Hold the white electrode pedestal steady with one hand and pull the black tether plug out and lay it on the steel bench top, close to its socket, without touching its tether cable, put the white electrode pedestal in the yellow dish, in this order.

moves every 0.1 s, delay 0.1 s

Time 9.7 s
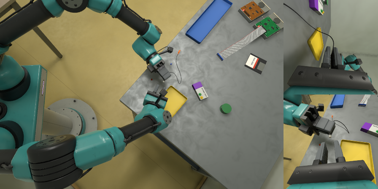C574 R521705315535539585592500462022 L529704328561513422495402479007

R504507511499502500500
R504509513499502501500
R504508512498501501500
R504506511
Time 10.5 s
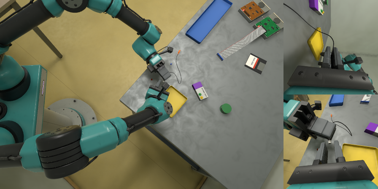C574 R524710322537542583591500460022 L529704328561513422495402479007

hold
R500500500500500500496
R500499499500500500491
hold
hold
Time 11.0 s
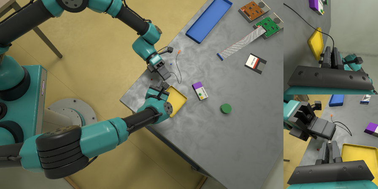C574 R524709322537542583591500460013 L529704328561513422495402479007

R500501500501500500487
hold
R499500500500500500500
hold
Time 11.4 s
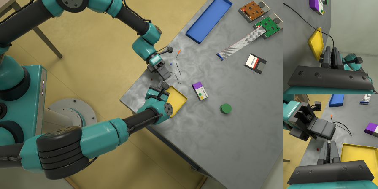C574 R524710322537541583591500459007 L529704328561513422495402479007

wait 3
L501499501
L502499502
L502499504500499500500
L503499505
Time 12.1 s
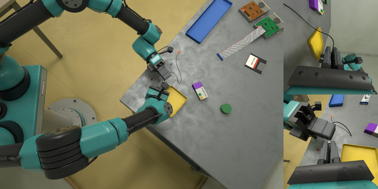C574 R524709322537541583591500459007 L530704328561513422495402479007

L503498506
R499501499 L503498507
L503499506
L503500506
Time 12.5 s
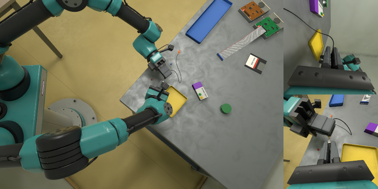C574 R523710322537541583591500460007 L531703331561513422495402479007

L502500504
hold
hold
hold
R503499493 L498501500504507498500
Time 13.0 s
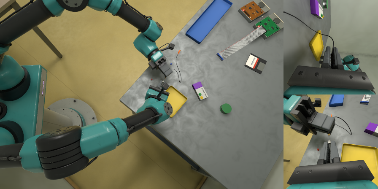C574 R524710322537541583591500459007 L531703332561513422495402479007

R507498485 L496503500508513497500
R510498480 L496505501509515496500
R511498478 L496505501509515496500
R512498477 L496505501509516496500
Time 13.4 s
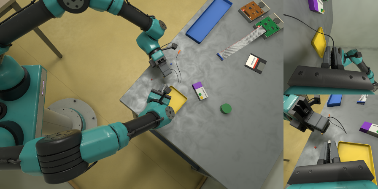C574 R527709316537541583591500460007 L530704333547519414486405471007

R512498476 L496505500509516496500
R511498479 L496505501509516496500
R510498481 L496504501509515496500
R507498485 L496505502509515496500
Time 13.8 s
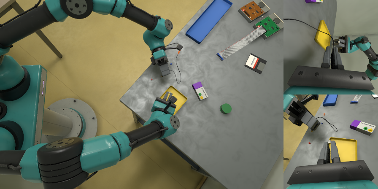C574 R532708306537541583591500460007 L528706333527529408472411464007

R505499489 L496505502509516495500
R503499494 L496505501509516496500
R502500498 L496505501509515496500
L497504502509515496500
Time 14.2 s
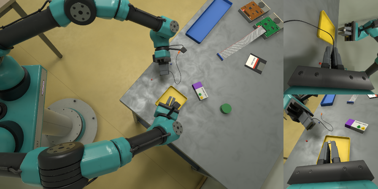C574 R533707302537541583591500460007 L526708334508540409457419461007

L497505502509516496500
L496505502509516495500
L496505502509515495500
L496505502509515496500
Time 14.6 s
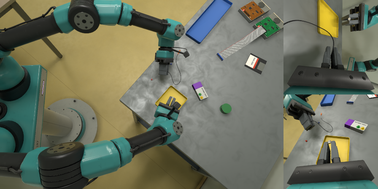C574 R533707302537541583591500460007 L524711335489554416441429462007

L497504502509516496500
L497505502509516496500
L497504502510516496500
L497505502510516496500
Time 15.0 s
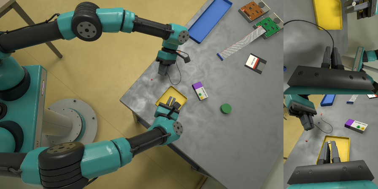C574 R533707302537541583591500460007 L523712336476564427430437468007

L497504502509515496500
L498505502509515496500
L498504502509516496500
L498503502509516496500
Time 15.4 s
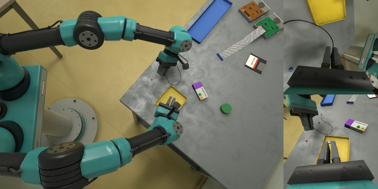C574 R533707302537541583591500460007 L522714337464576446418446479007

L498504502509516495500
L498506503509516495500
L498508503509516496500
L498509503509515496500
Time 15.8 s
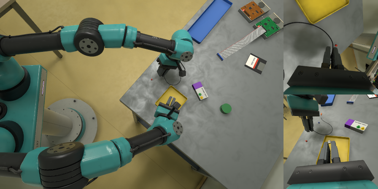C574 R533707302537541583591500460007 L521716338459584463412453491007

L499509502510515496500
L500508501510515496500
L500508502509515496500
L500506502507513496500
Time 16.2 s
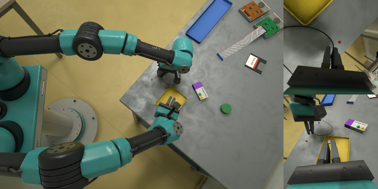C574 R533707302537541583591500460007 L521720339459590485409459505007

L500504501505509497500
L500502500503505498500
L501501500
hold
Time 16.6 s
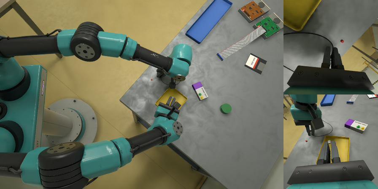C574 R533707302537541583591500460007 L521722340461592496409462514007

hold
L498499500498505503500
L497499500497509505500
L498498500498507503500
